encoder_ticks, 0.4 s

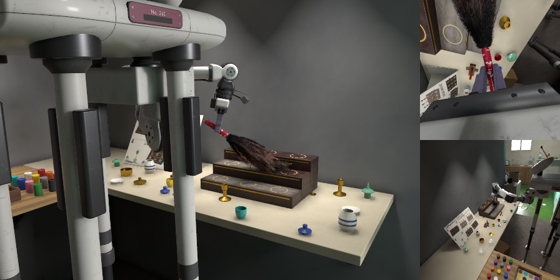R joints -69 111 79 112 70 102 15, 646 100 259, -9 17 -98, -87 -49 0, 14. Torso joints 639. Base. Camera -481 -642 485, 81 56 -20, 57 -82 -2
1268,3311,2949,3326,2840,3213,2217,14,639,0,0,2048

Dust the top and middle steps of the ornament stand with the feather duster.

1163,3287,2959,3258,2906,3232,2395,0,639,0,0,2048
